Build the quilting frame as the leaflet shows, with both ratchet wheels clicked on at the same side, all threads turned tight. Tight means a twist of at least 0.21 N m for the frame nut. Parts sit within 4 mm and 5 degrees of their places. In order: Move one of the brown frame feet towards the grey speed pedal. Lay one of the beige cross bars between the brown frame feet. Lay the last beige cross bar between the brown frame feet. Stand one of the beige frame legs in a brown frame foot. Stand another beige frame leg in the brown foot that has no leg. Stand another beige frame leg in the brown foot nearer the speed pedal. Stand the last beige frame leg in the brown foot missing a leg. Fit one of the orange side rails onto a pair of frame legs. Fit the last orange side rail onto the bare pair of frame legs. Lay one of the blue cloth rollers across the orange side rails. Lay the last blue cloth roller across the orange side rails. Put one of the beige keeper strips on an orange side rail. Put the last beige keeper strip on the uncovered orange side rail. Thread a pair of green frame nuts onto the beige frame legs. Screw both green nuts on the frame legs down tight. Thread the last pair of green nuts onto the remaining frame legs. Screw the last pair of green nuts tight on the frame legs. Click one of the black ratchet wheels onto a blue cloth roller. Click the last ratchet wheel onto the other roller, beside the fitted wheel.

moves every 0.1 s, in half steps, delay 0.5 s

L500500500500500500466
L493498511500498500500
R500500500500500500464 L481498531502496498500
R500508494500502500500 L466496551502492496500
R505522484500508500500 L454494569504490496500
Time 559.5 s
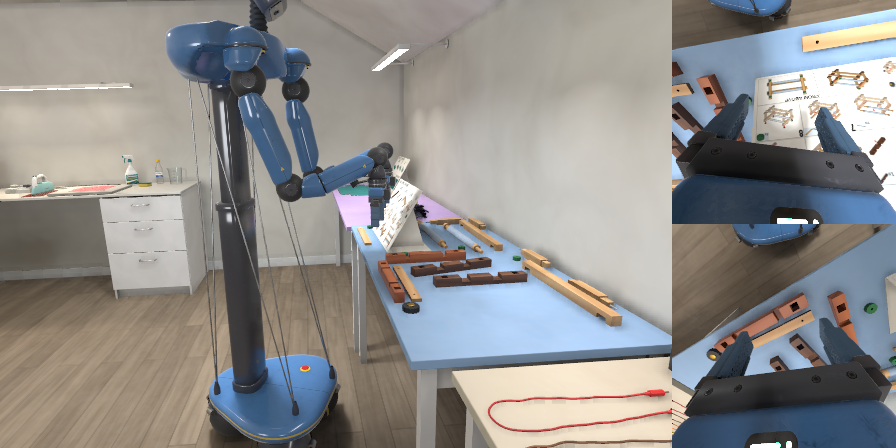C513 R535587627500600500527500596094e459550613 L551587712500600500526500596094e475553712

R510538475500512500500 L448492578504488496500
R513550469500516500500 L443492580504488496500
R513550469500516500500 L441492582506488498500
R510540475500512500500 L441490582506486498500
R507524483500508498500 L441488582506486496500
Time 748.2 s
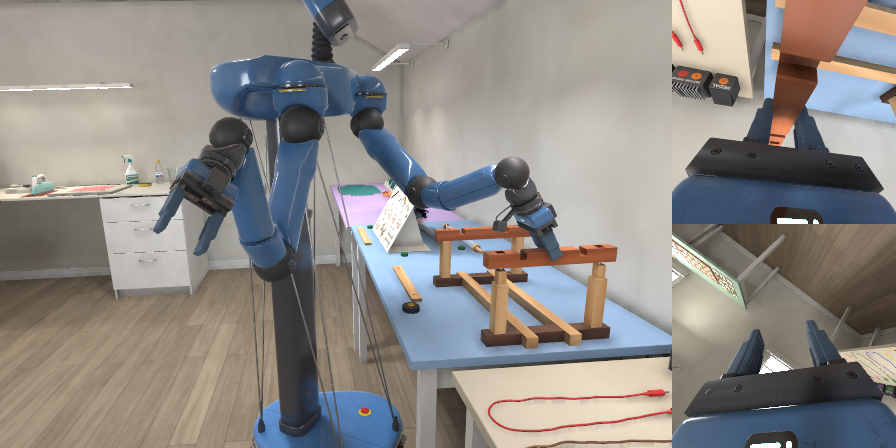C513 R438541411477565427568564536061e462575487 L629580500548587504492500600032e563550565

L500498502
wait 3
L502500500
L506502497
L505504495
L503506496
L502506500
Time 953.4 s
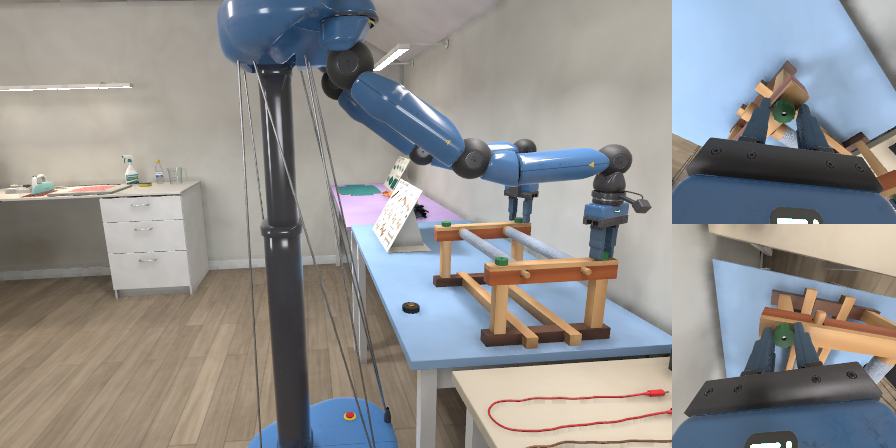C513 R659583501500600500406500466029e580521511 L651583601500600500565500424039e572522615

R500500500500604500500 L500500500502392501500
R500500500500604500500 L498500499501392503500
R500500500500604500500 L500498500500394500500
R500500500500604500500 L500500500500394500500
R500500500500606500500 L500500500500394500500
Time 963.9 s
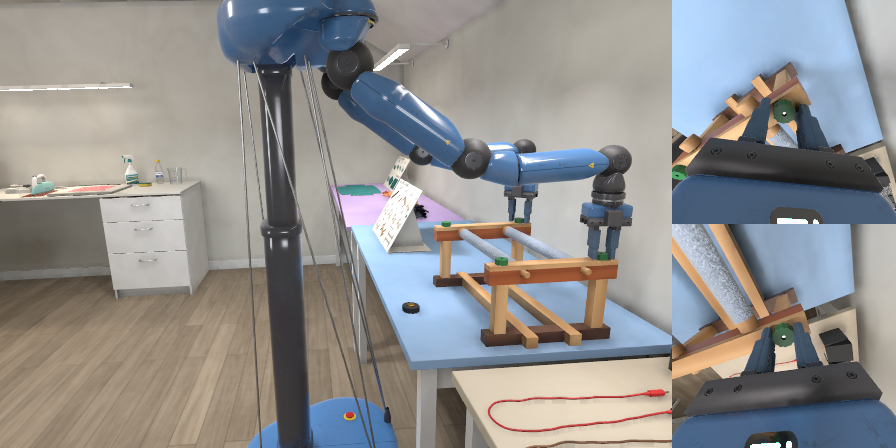C513 R659583501500600500599500487029e580521511 L651583601500600499581499441039e572523615

L500500500500566500494
L500500500501542498500
hold
hold
L498500499499524502504
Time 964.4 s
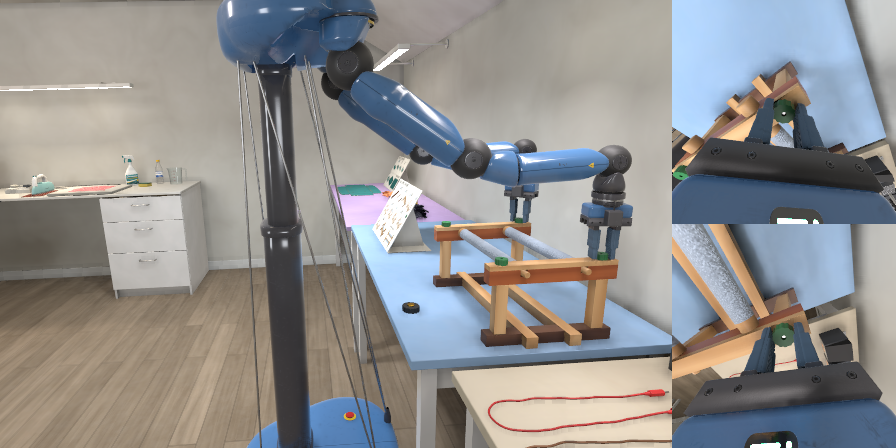C513 R659583501500600500599500487029e580521511 L651583601500600499570500428030e573522615

L497500501499542502500
L499500502500530500500
hold
hold
L500500500500528500500
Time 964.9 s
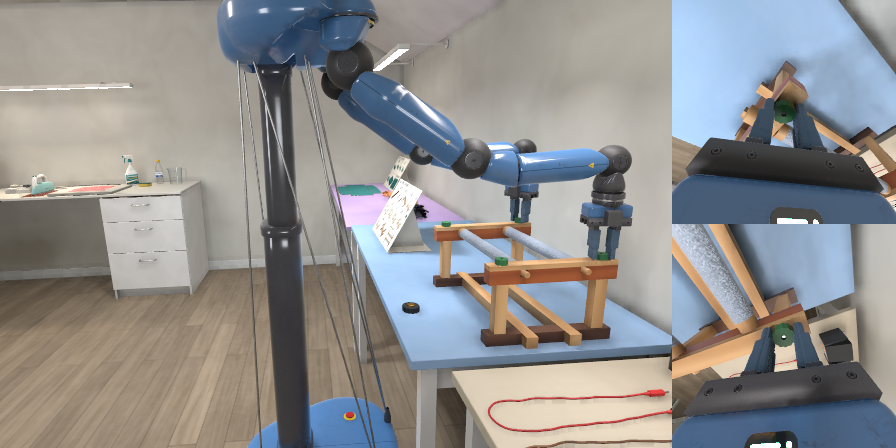C513 R659583501500600500599500487029e580521511 L651583601500600500548500413029e573522615

L500500500500548500500
L499500502500534500500
L499500502500512500500
hold
hold
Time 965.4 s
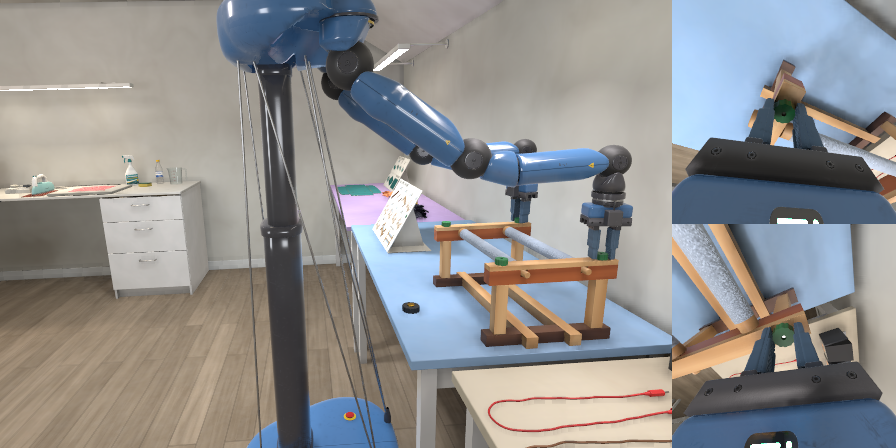C513 R659583501500600500599500487029e580521511 L651583601500600500530500405029e573522615

L500500500500502500512
hold
hold
hold
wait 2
R500500500500502500511 L500486500
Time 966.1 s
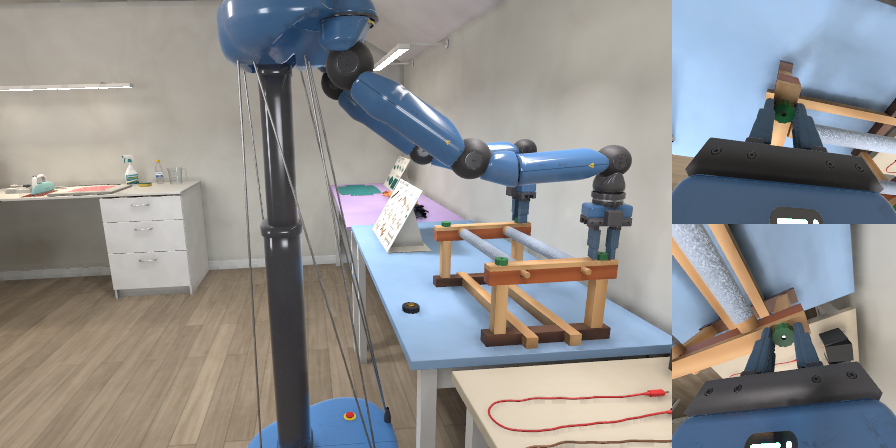C513 R659583501500600500599500487029e580521511 L651583601500600500511500401028e573522615

L500464500
R500486500 L496454505498494499520
R500466500 L490462513499482497500
R497452516500500500495 L484472522499472497500
R492450544499498502500 L480476526497468497500
R486458572 L473480532497466497500
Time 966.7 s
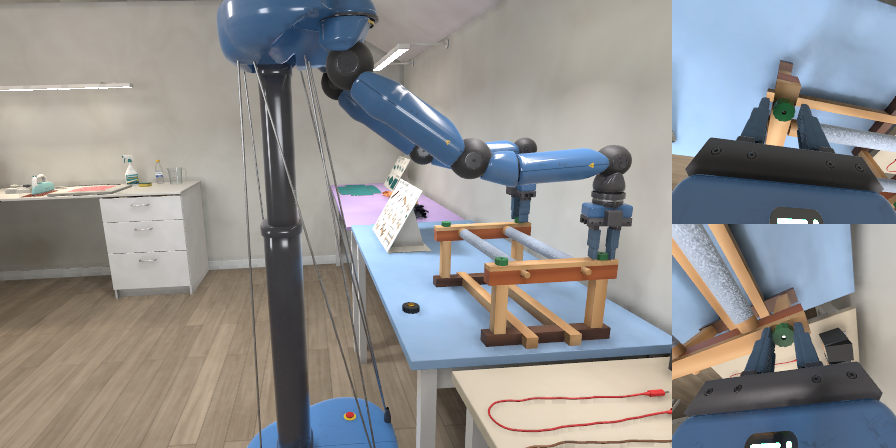C513 R659583501500600500599500487029e580521511 L651581601500600500510500401041e573522615

R480472592497498501500 L469488537497464497500
R474486600498496504500 L467496542497464497500
R474496600 L463500545497464497500
R473502599498498504500 L463502545497464497500
R468506600498498504500 L461504546499464497500
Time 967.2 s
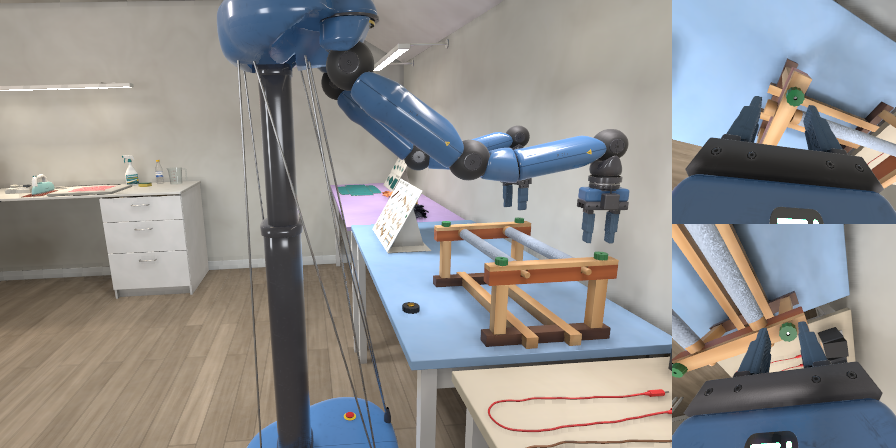C513 R659573507499600500599501487038e580522513 L648572606503600498532497405061e569527618

R464506598500498504500 L458506547499464497500
R464506598 L457506549497464497500
R463506597499498502500 L456508551497464497500
R459506596499496502500 L455508550499464497500
R458504593499496502500 L455508550499464497500
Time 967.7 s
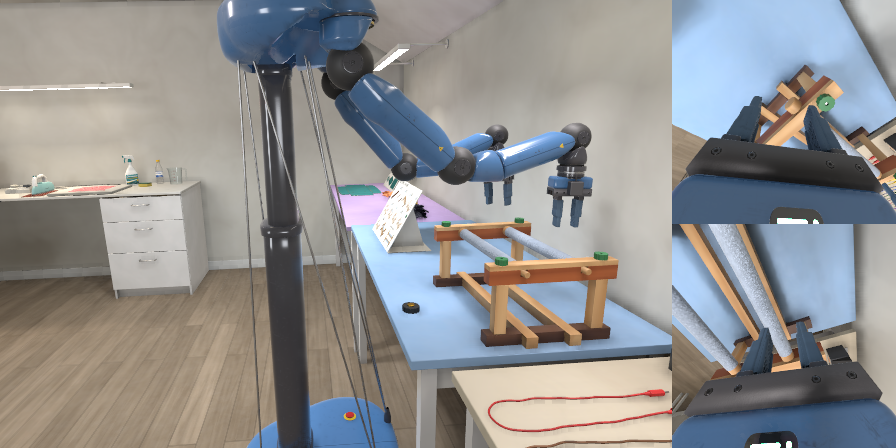C513 R652571535497600498599503490035e576527526 L638571618508600497562493422061e559537624

R456504588501498503500 L452508551499464497500
R461502577501498503500 L452510551499464497500
R468502558 L452508551499464497500
R479502534 L450508550499464497500
R490500513 L449508548499466497500
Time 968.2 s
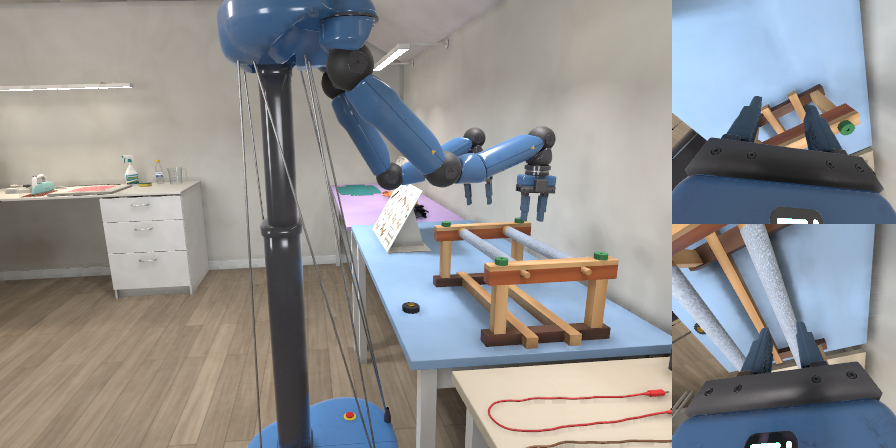C513 R641572562495600497600505492035e570530538 L626573632512599498585489448061e546545629

L449506548499466497500
L448504550499464497500
L448504550498464499500
L446504549498464499500
L446504549499464497500
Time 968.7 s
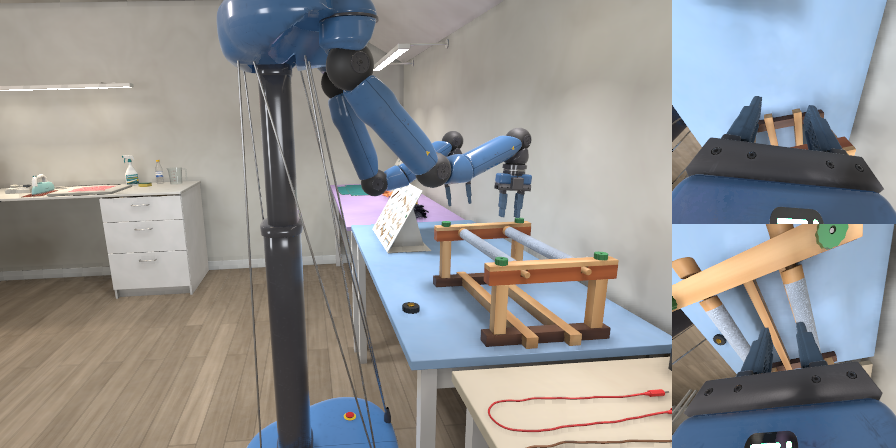C513 R633573578494600497600506493035e566531546 L612576646515599501597485481061e533550632

L445502548499464497500
L443502547498464499500
L443502545498464499500
L446502544499464497500
L444502544499464497500
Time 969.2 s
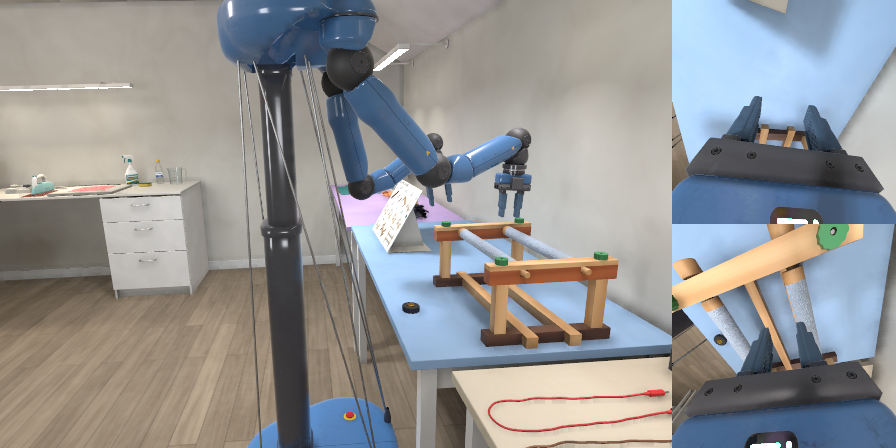C513 R633573578494600497600506493035e566531546 L598577660517598505597483515061e521554634

L442502543501464498500
L443500541501464498500
L442500538498464499500
L442500538498464499500
L440500538499464497500
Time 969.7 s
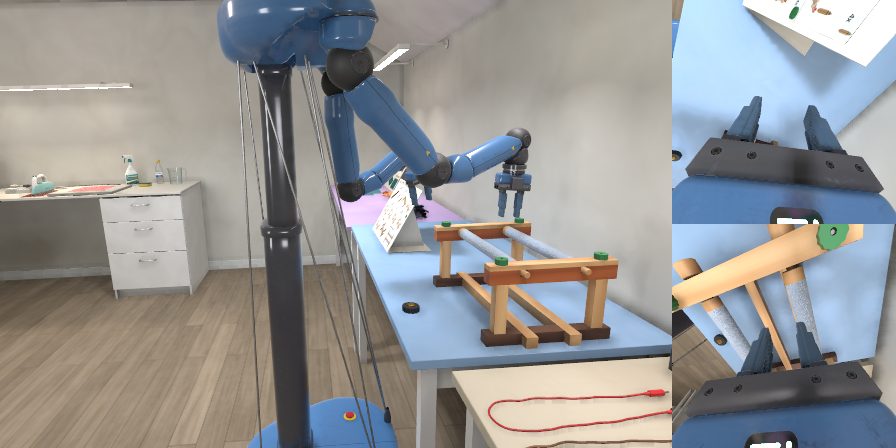C513 R633573578494600497600506493035e566531546 L582577673517598509586481548061e511555632

L441500536499464497500
L440500533501464498500
L440500533501464498500
L439500530499464497500
L439500530498464499500
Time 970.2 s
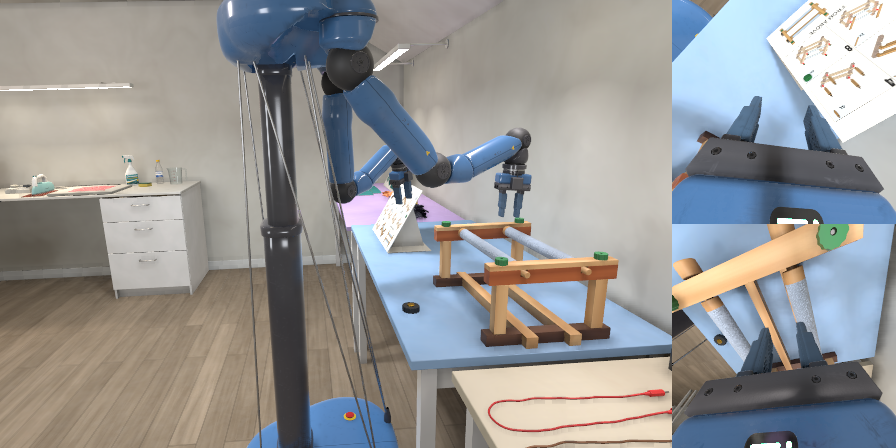C513 R633573578494600497600506493035e566531546 L566578684515598513563481575061e505556629

L439498530500464500500
L439498530501464498500
L440500529501464498500
L440500529499464497500
L438498528499464497500
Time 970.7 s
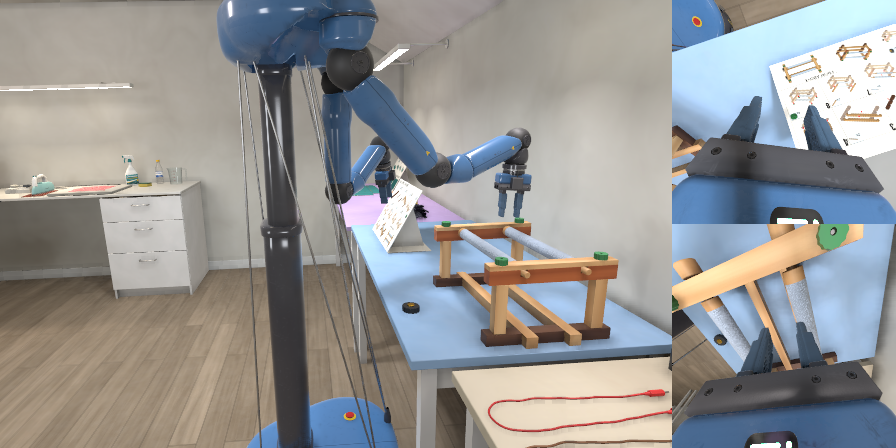C513 R633573578494600497600506493035e566531546 L549578693513598517533480592061e501556625

L438498528501464498500
L439498526500464500500
L439498526500464500500
L441500527501464498500
L441500525499464497500
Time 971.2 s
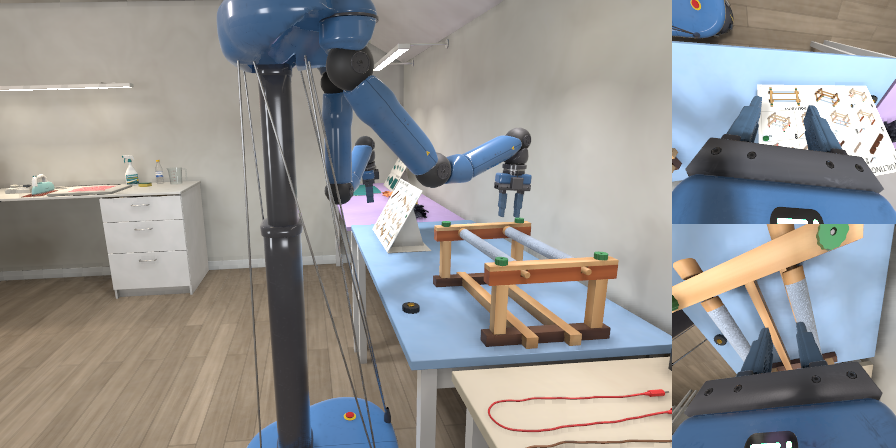C513 R633573578494600497600506493035e566531546 L532578701509598520499480598061e501556623

L448498519499470497500
L459498515501476498500
L475498509502486501500
L489498504502494501500
L500500500500498500500
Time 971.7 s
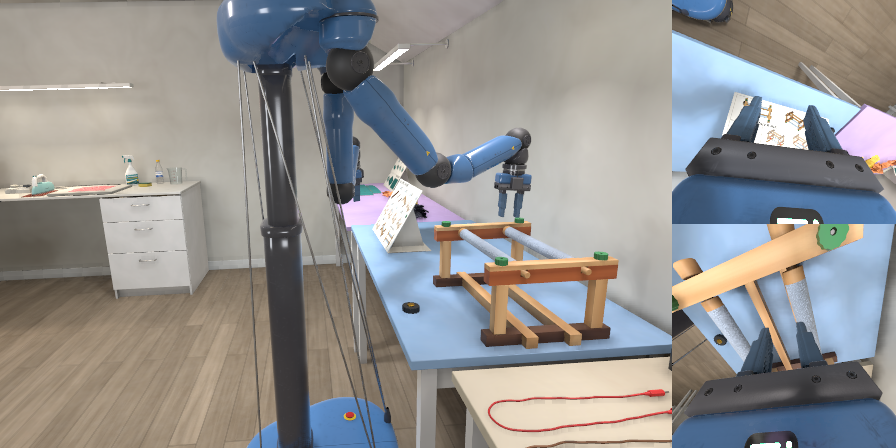C513 R633573578494600497600506493035e566531546 L515577709504598521465481592061e503556625

hold
L500500500
B498498501
B494494505
B488487510
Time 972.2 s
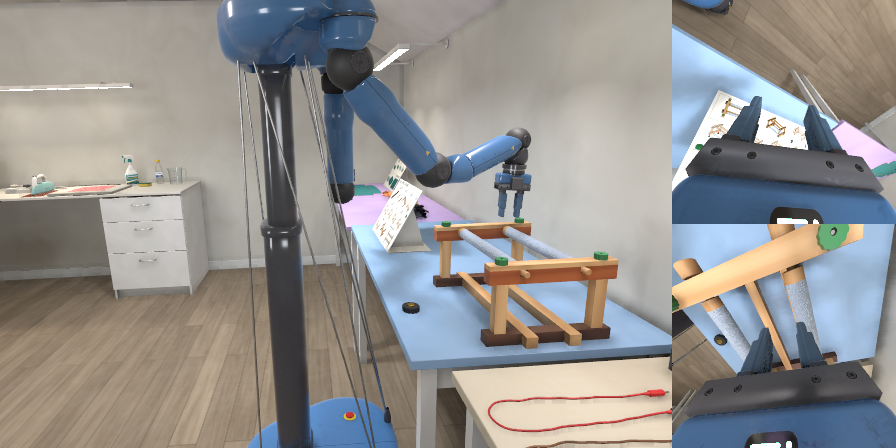C513 R633573578494600497600506493035e566531546 L508577712501597522451481585061e503556627

R495498496500500500500 B482480515
R494496493 B477474519
B472469522
B469465525
B467463528
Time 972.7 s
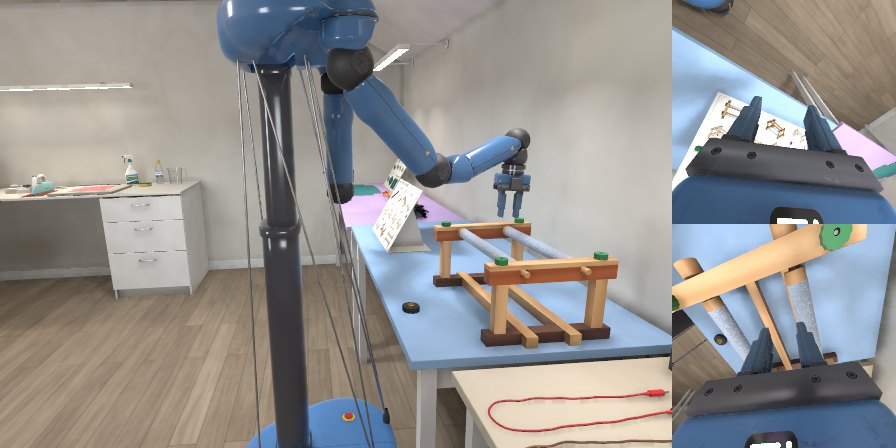C513 R632574578493600497600506494035e565531546 L505578711501598522450482585061e502556626

B466461530
B465461530
B466462529
B468464527
B470466525
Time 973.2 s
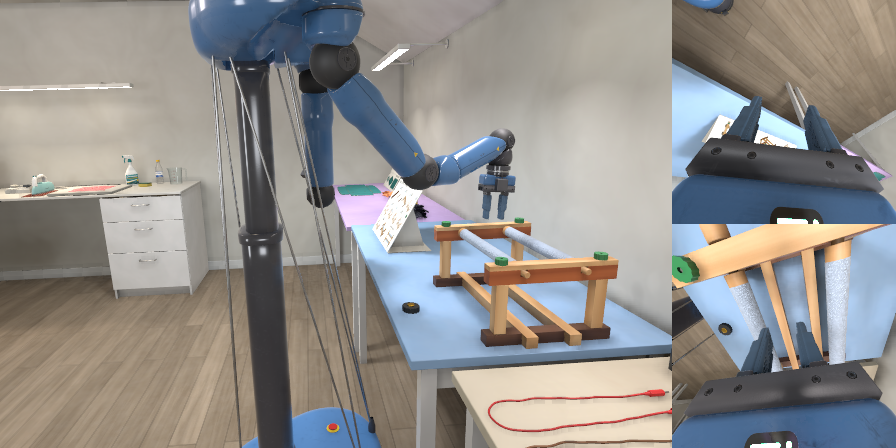C513 R617573572494600496600506503035e555531536 L480577694499598522443482580061e485556612

B474470522
B478476519
B483482514
B489488509
hold
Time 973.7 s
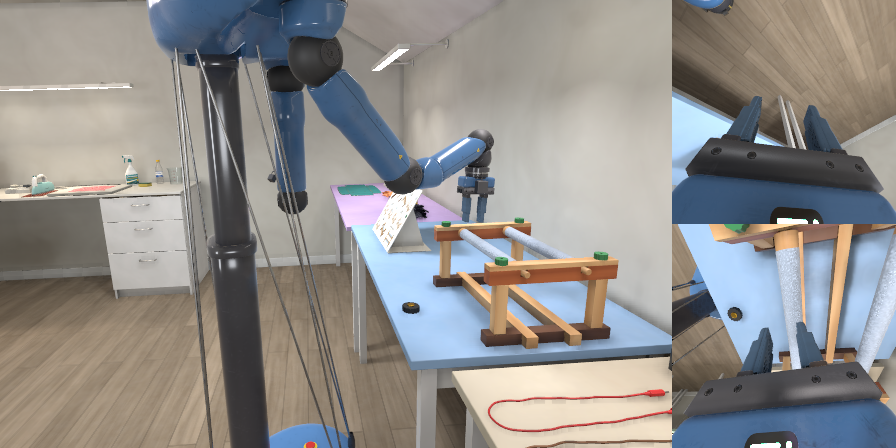C513 R599573564494600496599506514035e541531521 L449577669497598522435482573061e464556588

B498496504
B496490508
B492479515
B489470521
B486463526
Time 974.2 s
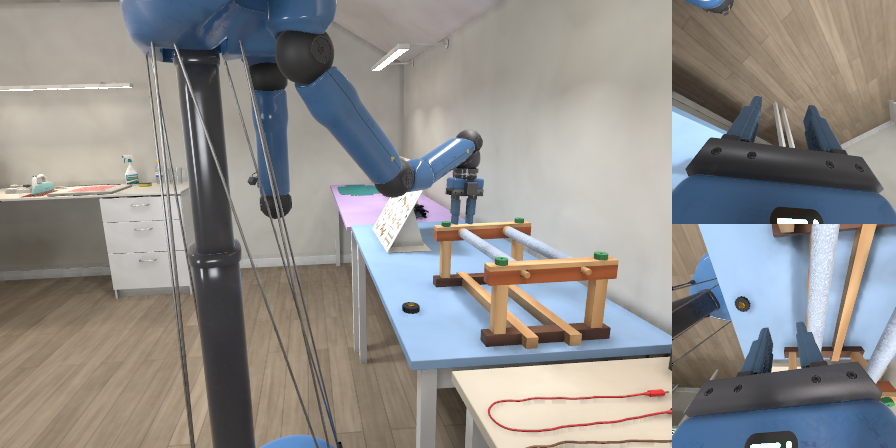C513 R590573558495600496598506519035e534531511 L435577655496598522430482569061e453556573

B484458530
B483454533
B484452534
B484453534
B485456533
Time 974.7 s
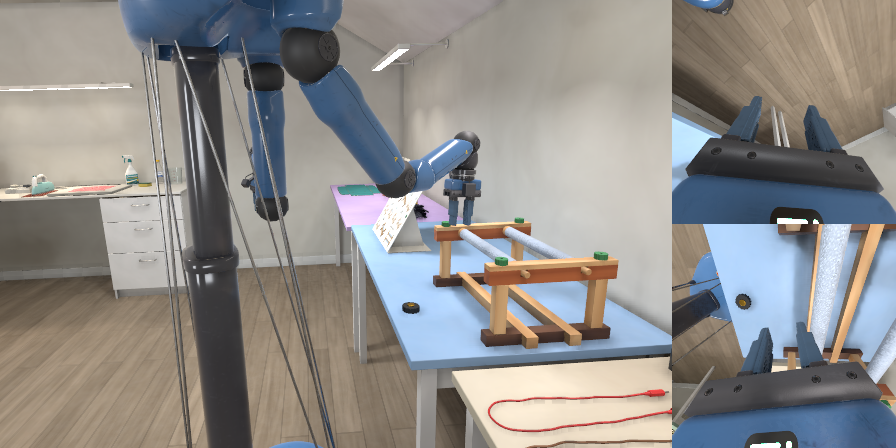C513 R588574557495600494597507525035e534531507 L428578646494598521427482566061e450556565

B486460530
B488465526
B489472521
B492480515
B496490508
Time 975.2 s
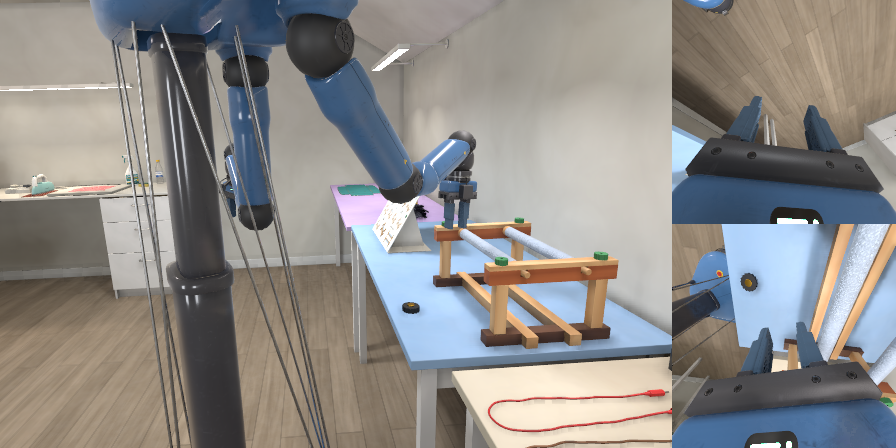C513 R582573545495600494593506537035e535531490 L412577613492598520419482556061e444556537

hold
hold
hold
hold
hold
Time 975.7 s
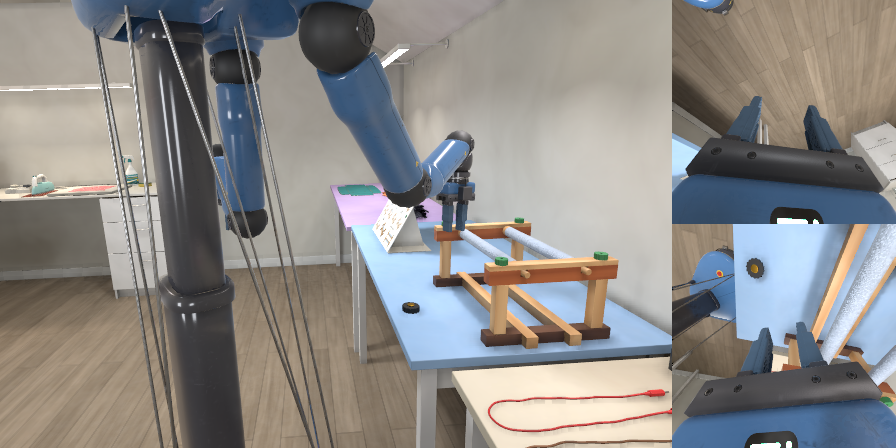C513 R579573538496600494589506544035e537531479 L404577591490597520415481549061e442556518

hold
hold
hold
hold
hold
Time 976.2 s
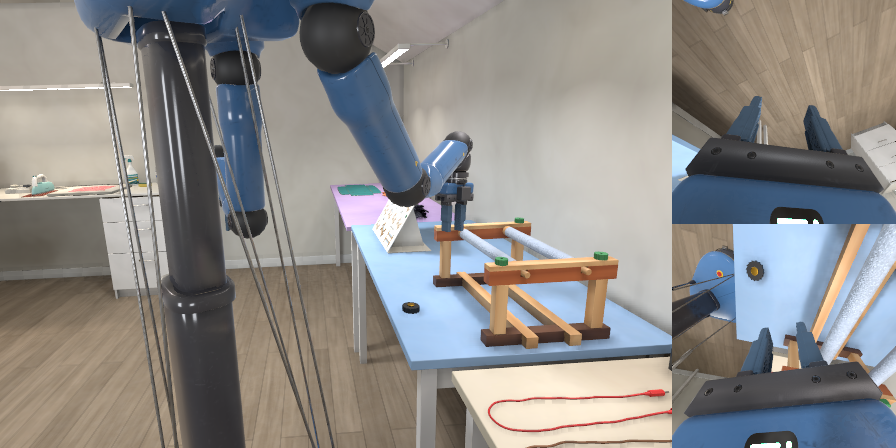C513 R579573540496600494589507544035e537531479 L404578593490598519415482549061e442556517

R500502500 L500504500
R500514497e500516500 L500514497e500516500
R500532497e500534500 L500530497e498534501
R499544498e500544500 L500544500e500542500
R501550502e499542498 L500550503e502542496
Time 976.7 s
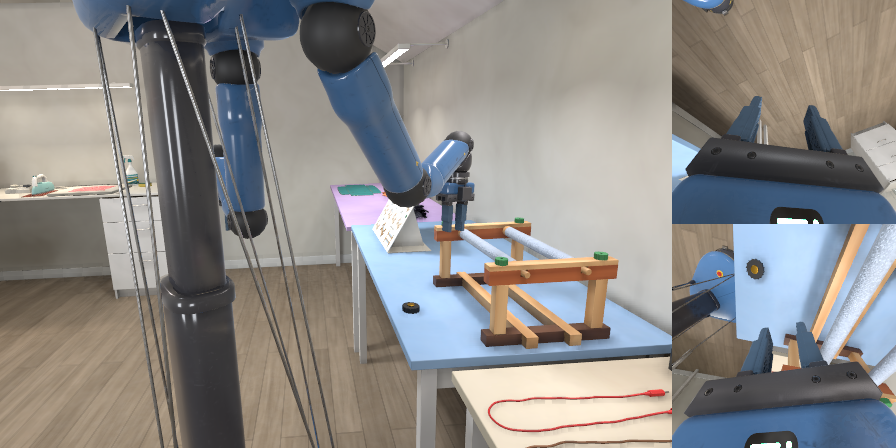C513 R579573539496600494589506544035e537531479 L404577592490598520415482549061e442556517

R500548503e499542498 L500548500e502540496
R500542500e500540500 L500542500e502540499
R500534500e500540500 L500534500e498540501
R499522498e501536502 L499522498e498538507
R500506500
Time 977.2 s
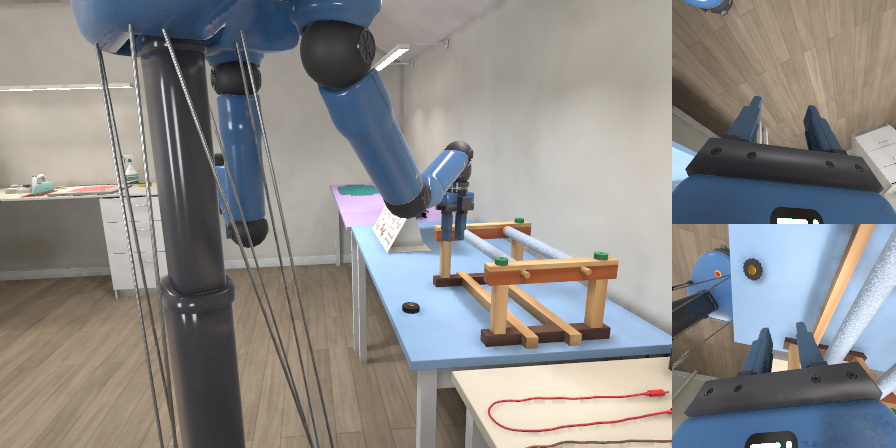C513 R579581539496600494589506544035e537537479 L404585592490598520415482549061e442562517

hold
hold
hold
hold
R485512504
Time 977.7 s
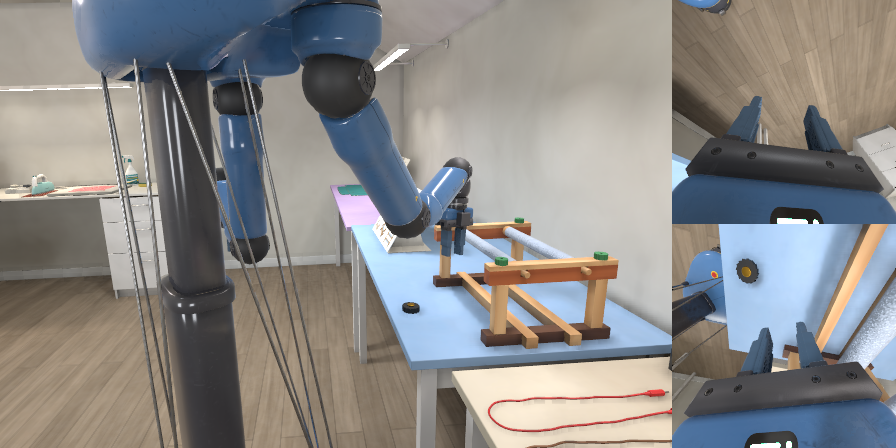C513 R579591539496600494589506544035e537548479 L404595592490598520415482549061e442573517

R470526507502498499500
R455538513503496498500
R444546519503496498500
R437550519505498496500
R433552517505496496500
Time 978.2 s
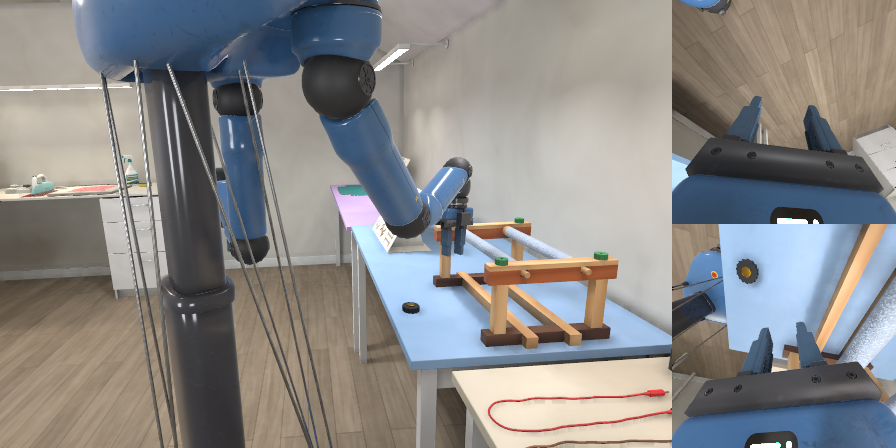C513 R579591540496600494589506544035e537548479 L404595592490598520415482549061e442573517

R435550516505496496500
R442546516504498499500
R454536512504498499500
R470524507
R484512502502498499500
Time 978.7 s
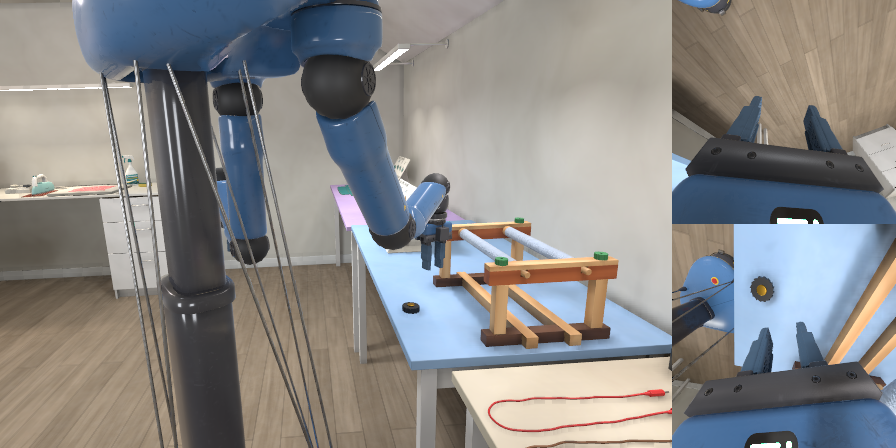C513 R565603544498600497588503547035e529554476 L404595592490598520415482549061e442573517

R493504500
hold
hold
hold
R501518502
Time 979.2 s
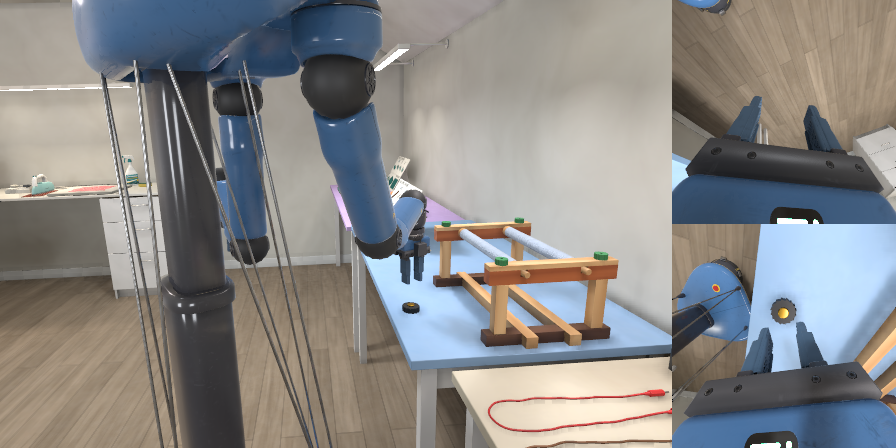C513 R552613547500600500587500549035e521558474 L404595592490598520415482549061e442573517

R501540504
R501550502
R500550500
R500548500
R500542500
R500534500
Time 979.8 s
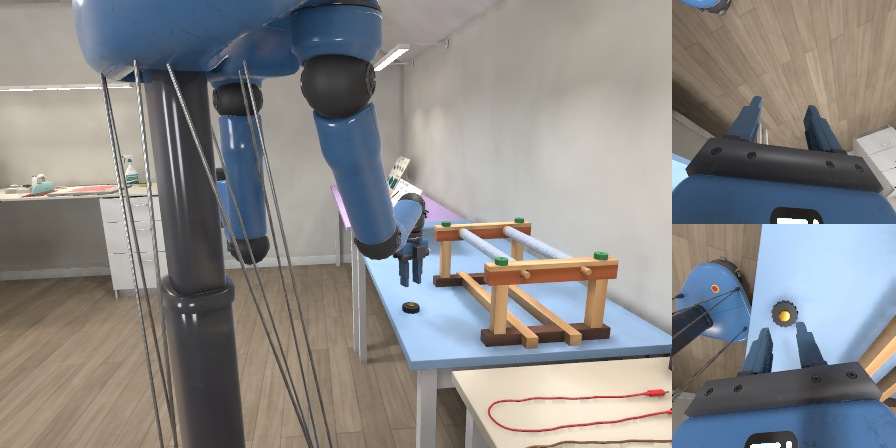C513 R552616547500600500587500550035e521558474 L404595592490598520415482549061e442573517

R500526500
R500514500
hold
R499502498500500500465
hold
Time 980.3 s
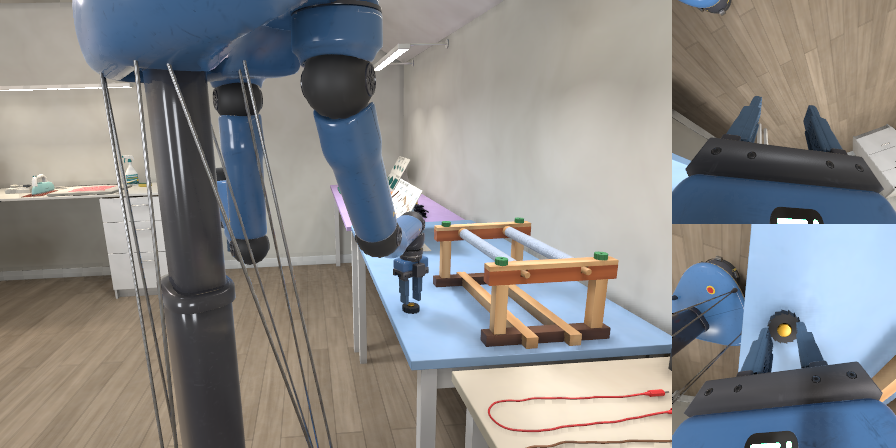C513 R552629548500600500587500550035e521557475 L404595592490598520415482549061e442573517

hold
hold
hold
hold
hold
hold
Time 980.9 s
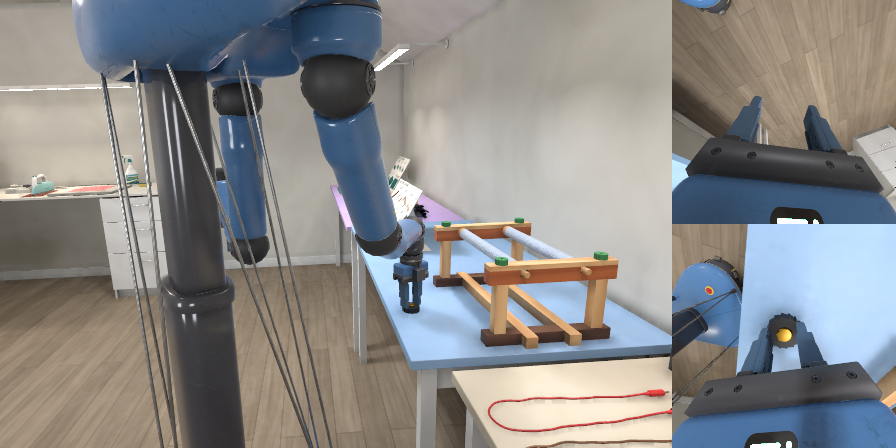C513 R552632548500600500587500550035e521557475 L404595592490598520415482549061e442573517

R500486500 L525502507500498497460
R500466500 L550502513500496493460
R500444500 L573504518500494490460
R502430496503500500500 L591504522500492487500
R509432486511496502500 L601504522499492486463
R516444471522494503500 L604504522500492483500
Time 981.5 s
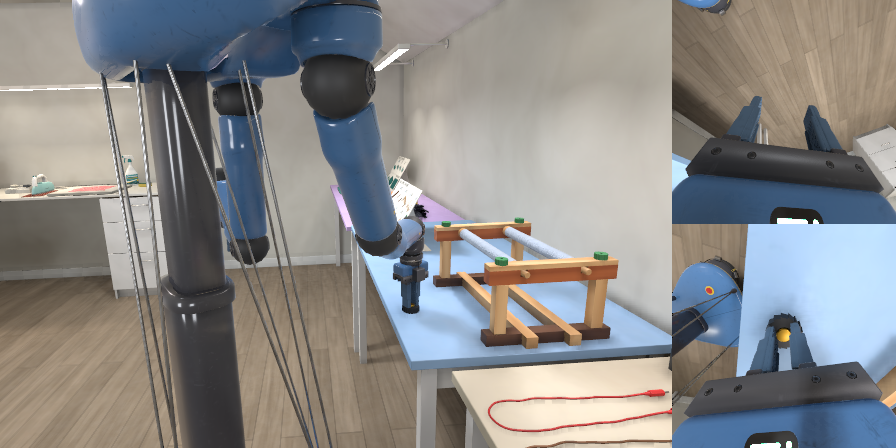C513 R552631548500600500587500550020e521557475 L404595593490598520415482549061e442573517

R523448453531492505500 L604504522500492483500
R526448441534490502500 L604502522501492484500
R527448433534490502500 L607502523501492484500
R526448428534492502500 L607502523501492484500
R527448425534492502500 L606500521501492484500
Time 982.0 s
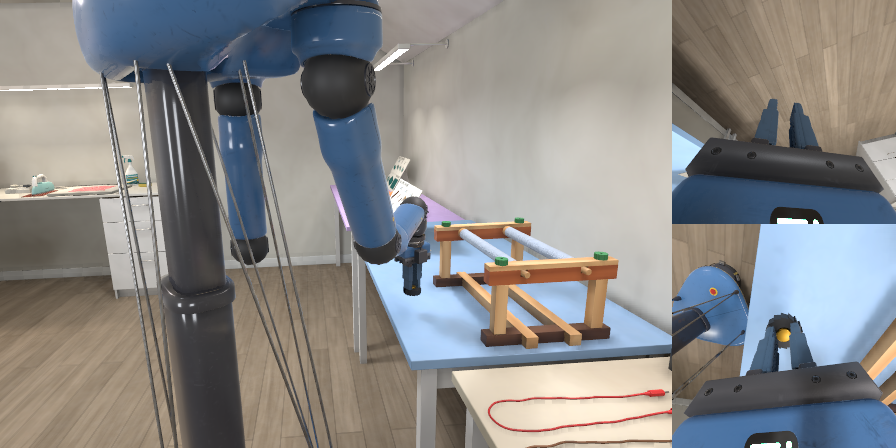C513 R553615546500600507586497551020e520560471 L428596598499598519410491543020e442573516

R527448423534492502500 L604500522500492483500
R526448421534492502500 L606500521498492484500
R525448419536492501500 L606500521499490486500
R526448418534492499500 L606498518501490484500
R526450418534494499500 L606498518501492484500
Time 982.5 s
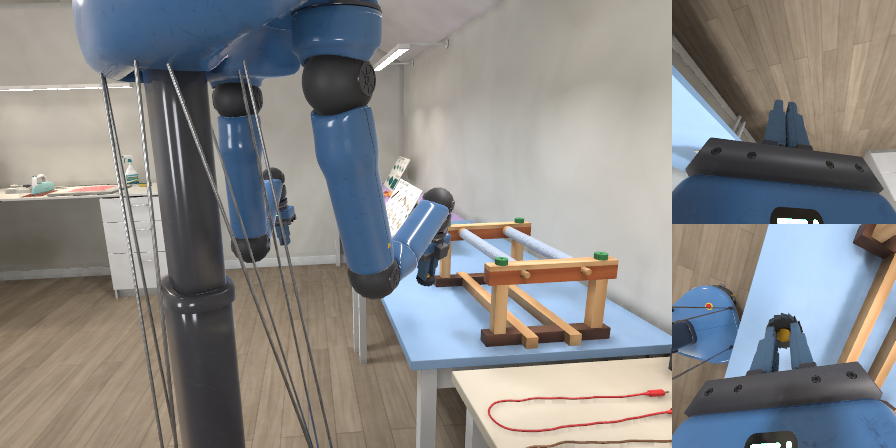C513 R560601528496592538582482554020e516570448 L457597604511598519407504536006e442573520

R529456419534494499500 L607498520501492484500
R533460421535496497500 L606496518498490484500
R541470425535496497500 L605496517498490484500
R550482430535496497500 L608496517499490486500
R563496438535498497500 L606494516501490484500
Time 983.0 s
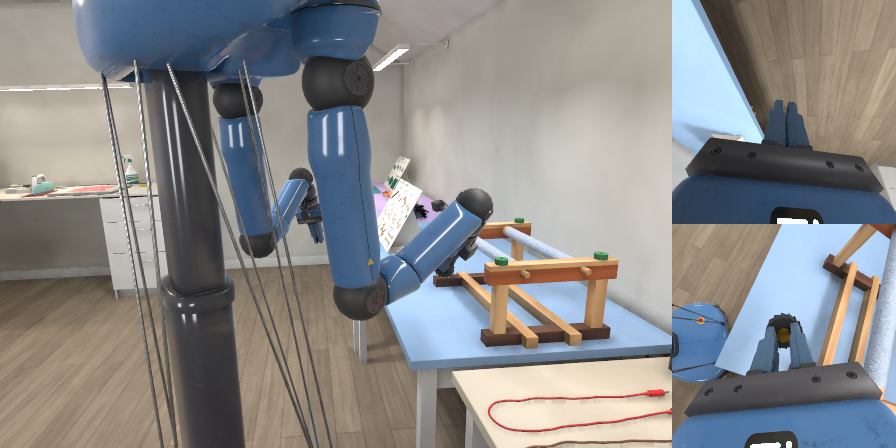C513 R567586506491575566578464551020e509573432 L486597610523595520405517527006e446572528

R577510446535498497500 L606494516501490484500
R584522455535498497500 L606494516499490486500
R588528464534500495500 L608492514499490486500
R589532472534502495500 L607492513501490484500
R583532474532502496500 L604492512501490484500
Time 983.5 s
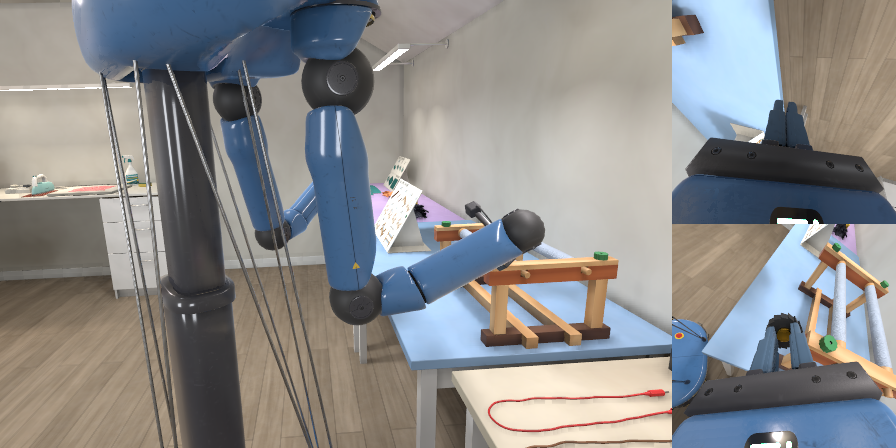C513 R578578485490549586575446539020e507573428 L515596614533592521406530518006e454570538

R570528473530502497500 L604492512499490486500
R555522477528502497500 L606490511499490486500
R531514495518502497500 L605490507501490484500
R513506510507502500500 L605490504501490484500
R502502513 L604488502500490483500
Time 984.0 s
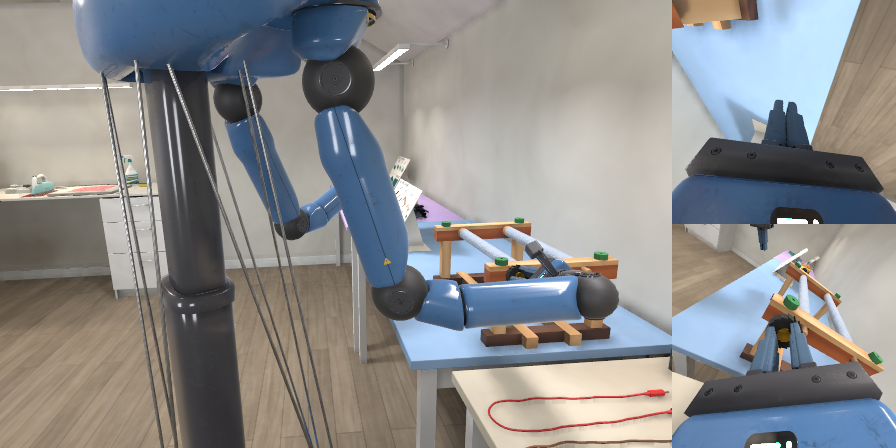C513 R601585475490518598572433519020e525570425 L545595618543587525410542509006e466565545

R498500507 L602488499498490484500
L601490492499490486500
L595490487500492487500
L574492485502494489500
L550492490501496492500
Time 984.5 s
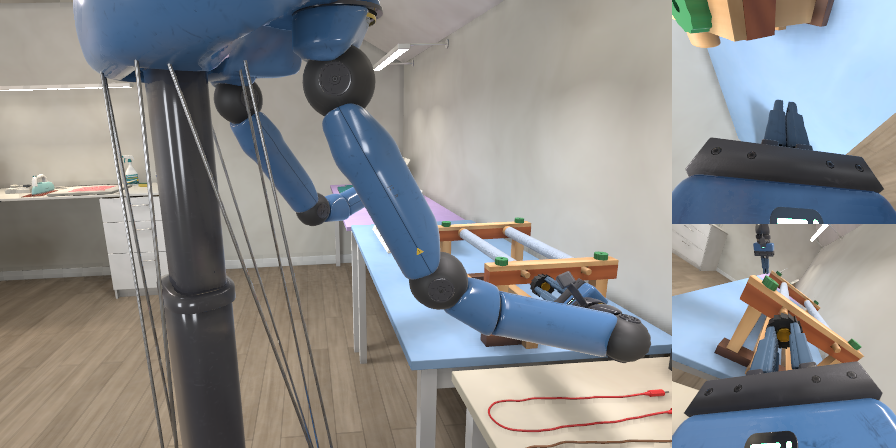C513 R612589472492500600571429506020e541564423 L575593619552581528416554501006e481557551

L526494495
hold
L498500501
hold
hold
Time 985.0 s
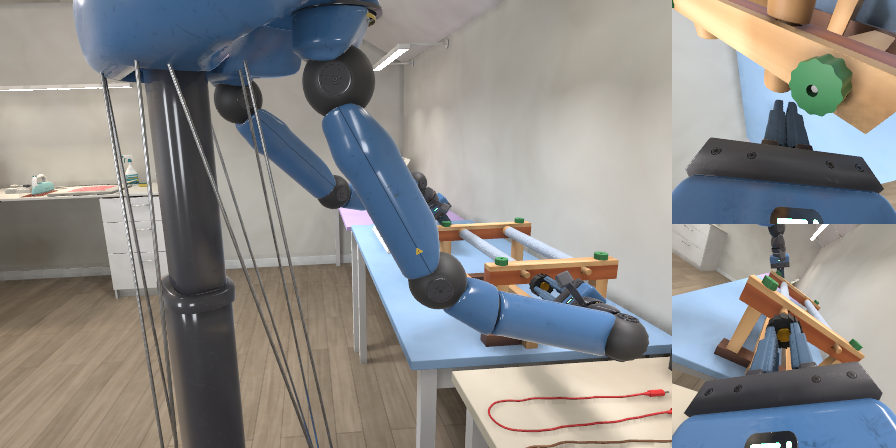C513 R612589473492500600571430506020e541564423 L599591616559574532423563494006e496545554

R499500516 L501498494
R497500532 L501498492
R495498541 L498500491
R495498541 L498500491
R495498536 L500498490
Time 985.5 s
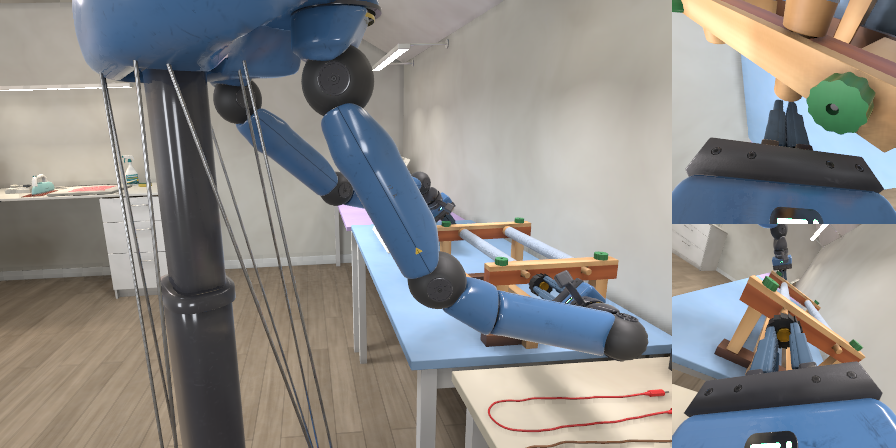C513 R612589473492500600571430506020e541564423 L601591616559574532424564494006e499543554

R497498530 L501498492
R498498521
R498500514 L500498497
R498500511
R498498511
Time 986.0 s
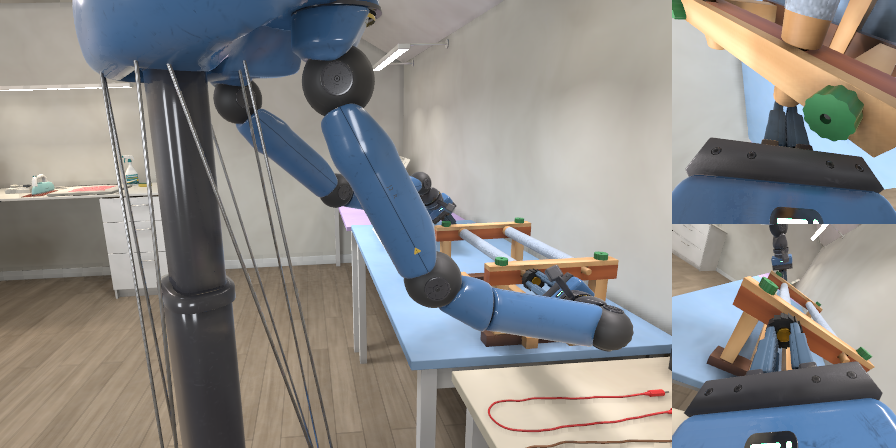C513 R611589482492500600571430506020e540565426 L601590614559574532424564494006e498544553

hold
hold
R500500500
hold
hold
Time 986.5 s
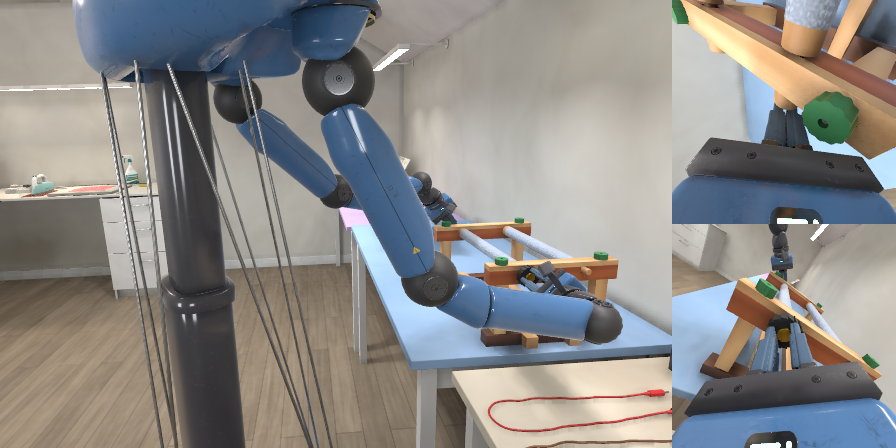C513 R610589487492500600571430506020e539565428 L601590613559574532424564494006e498545552

R499500506 L499500498
R498500511 L500500493
R498500514 L500500490
R498500517 L501500484
R498500517 L502500483
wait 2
